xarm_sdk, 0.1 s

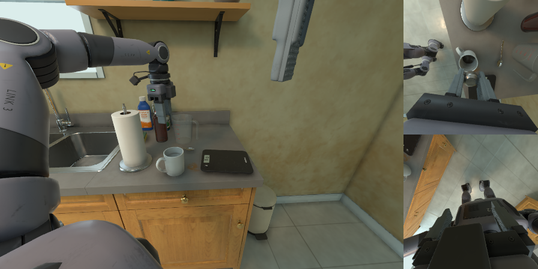R 275 48 1323, 0 0 -100, 0 -100 0, 94. L 428 506 1144, 2 -1 -100, 91 42 2, 32. Camera 127 61 1324, 68 60 -43, 66 -75 0
right.set_servo_cartesian([275.4, 47.6, 1323.0, -179.9, 0.0, -0.1])
right.set_gripper_position(850)
left.set_servo_cartesian([428.4, 506.1, 1143.9, 178.9, 0.9, 115.0])
left.set_gripper_position(287)

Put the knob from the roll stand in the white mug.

right.set_servo_cartesian([275.5, 47.9, 1322.9, -179.9, 0.0, -0.1])
left.set_servo_cartesian([434.9, 492.9, 1097.9, 179.1, 0.5, 92.0])
left.set_gripper_position(251)
